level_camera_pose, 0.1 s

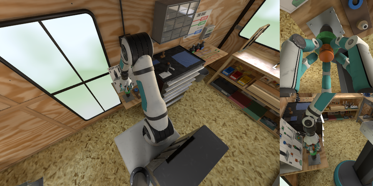R -127 746 580, 0 100 0, 61 -1 -79, 37, tips 0 -26 146, 24 -8 147, 15 22 146, -15 21 146, -26 -8 146. Camera 912, 0 82 57, 100 0 0
R468687395500600500561499421037t500500500i500500500m500500500r500500500l500500500

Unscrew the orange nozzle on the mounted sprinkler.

R468687395500600500561500421029t500504500i495501500m498496500r503496500l505501500
